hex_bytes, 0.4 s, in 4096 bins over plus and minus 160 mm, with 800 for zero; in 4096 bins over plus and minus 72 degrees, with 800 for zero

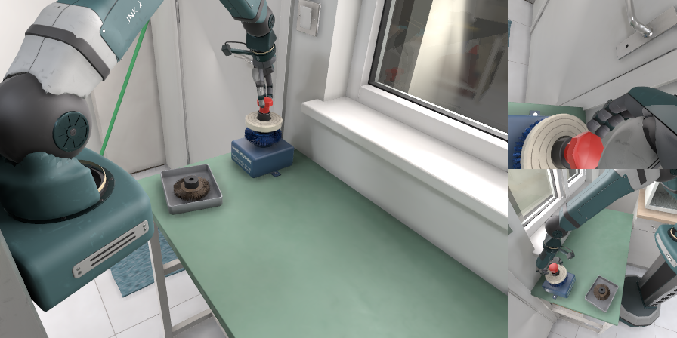R 42 418 998, 10 96 -26, 18 24 95, 62, tips 15 9 124, 21 85 125, 4 86 125. Camera 625, 2 55 84, 100 -3 0

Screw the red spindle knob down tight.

8027E77EC6BF77B8285C3800800800800800800800800800
